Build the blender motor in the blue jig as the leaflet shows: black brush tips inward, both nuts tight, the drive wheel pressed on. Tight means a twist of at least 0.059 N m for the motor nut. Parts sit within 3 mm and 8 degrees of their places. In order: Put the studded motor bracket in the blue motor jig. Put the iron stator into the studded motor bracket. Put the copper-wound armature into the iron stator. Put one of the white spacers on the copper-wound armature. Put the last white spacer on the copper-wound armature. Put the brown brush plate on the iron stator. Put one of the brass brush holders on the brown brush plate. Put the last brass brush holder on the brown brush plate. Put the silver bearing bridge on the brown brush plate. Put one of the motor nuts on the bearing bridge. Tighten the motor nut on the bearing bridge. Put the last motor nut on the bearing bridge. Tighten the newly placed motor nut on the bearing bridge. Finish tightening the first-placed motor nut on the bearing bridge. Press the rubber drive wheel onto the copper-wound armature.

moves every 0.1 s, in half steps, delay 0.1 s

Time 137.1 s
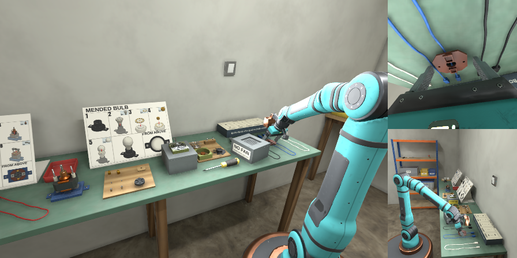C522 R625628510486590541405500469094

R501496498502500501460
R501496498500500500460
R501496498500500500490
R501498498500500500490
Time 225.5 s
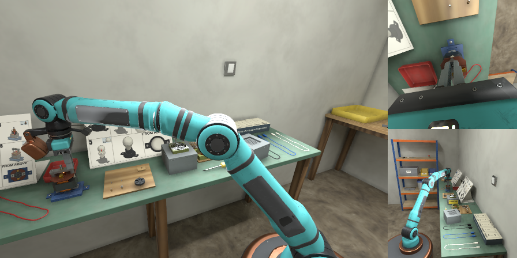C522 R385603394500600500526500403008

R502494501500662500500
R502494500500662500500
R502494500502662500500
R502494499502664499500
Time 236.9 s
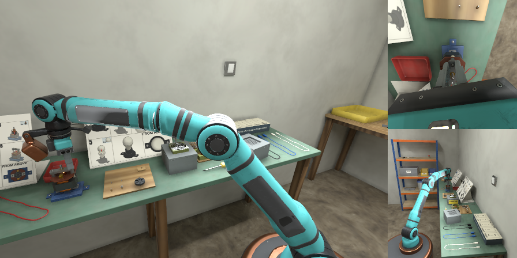C522 R385603394500600500576500435015

R504496499498338501500
R503496501500338500500
R502498500500340500485
R502496500500374500500
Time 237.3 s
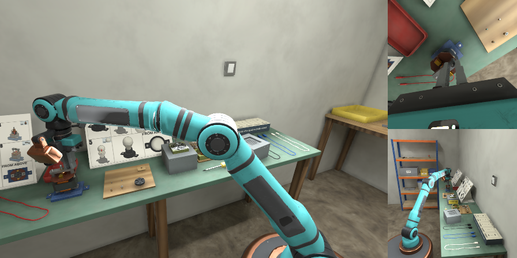C522 R385603394500600500599500512015

R502496499500420500500
hold
R503496499500488500500
R503496499500532500500
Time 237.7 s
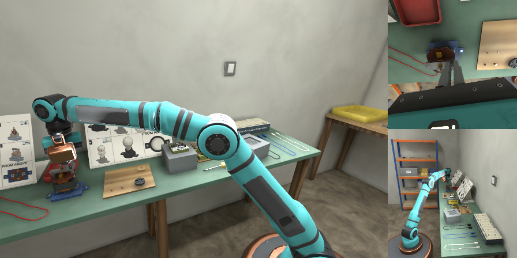C522 R385603394500600500584500554008

R503496499500580500500
R503496499500622500500
R503496499500644500500
R502496499500652500500
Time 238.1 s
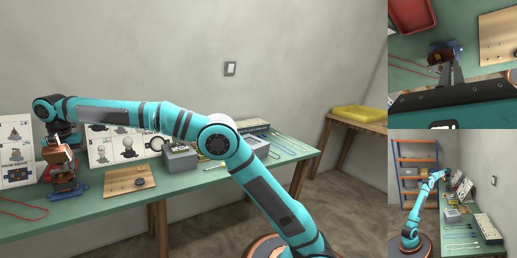C522 R385603394500600500596500529008

R502496500500656500500
R502496500500658500500
R502496499500658500500
R502496499501658502500
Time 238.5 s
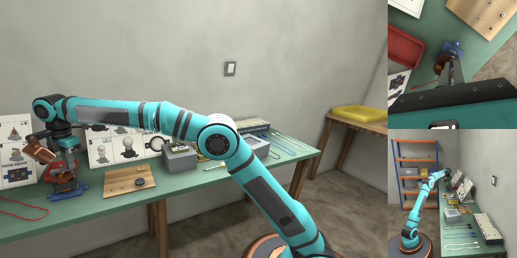C522 R385603394501600500583499444008

R502496499501658502500
R501496498502658501500
R500496500502658501500
R502496501500658500500
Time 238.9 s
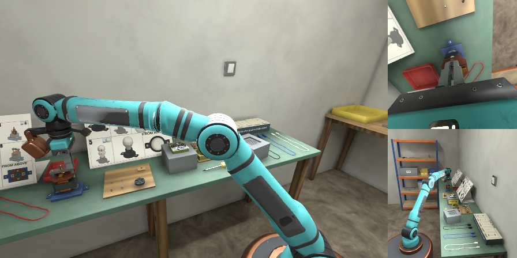C522 R385603394500600500526500404008

R502496500500658500500
R502496500500658500500
R502496499502658499500
R502496499502658499500
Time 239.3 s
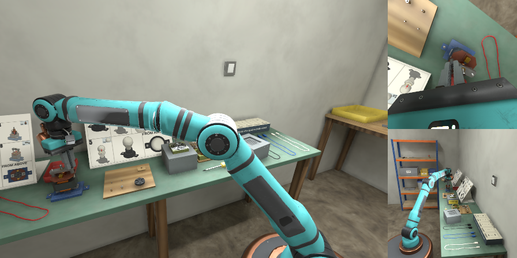C522 R385603394500600499449500414008

R503496500503658500500
R502496501502658501500
R502496501502658501500
R502496500500658500500
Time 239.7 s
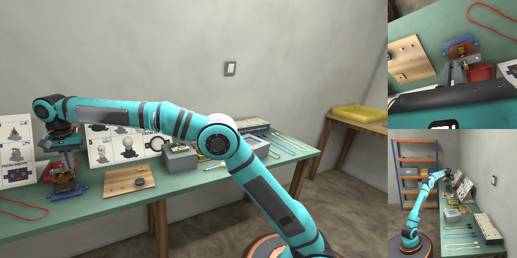C522 R385603394500600500401500488008

R502494500500658500500
R502494500500652500500
R502494499500640500500
R503494501500628500500
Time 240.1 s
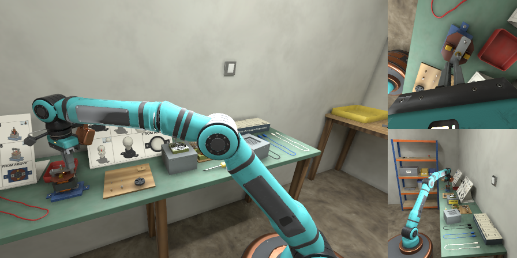C522 R385603394500600500422500563008

R501494501500618500500
R502494501500606500500
R502494501500592500500
R502494501500566500500
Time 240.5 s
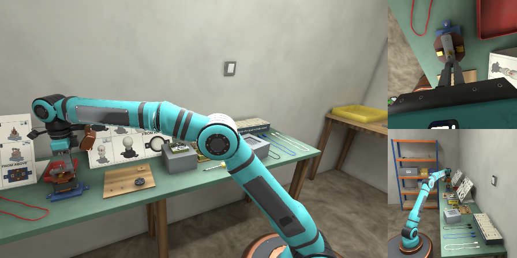C522 R385603394500600500465500594008

R502494500500540500500
hold
hold
hold
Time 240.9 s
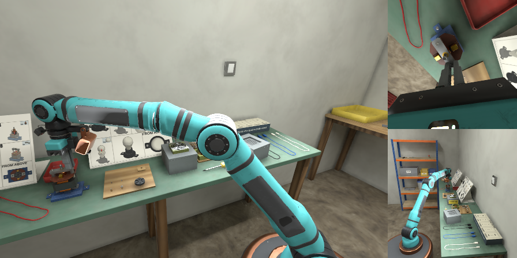C522 R385603394501600500493500600008

hold
hold
R504496500500500502514
R504496500500500502507
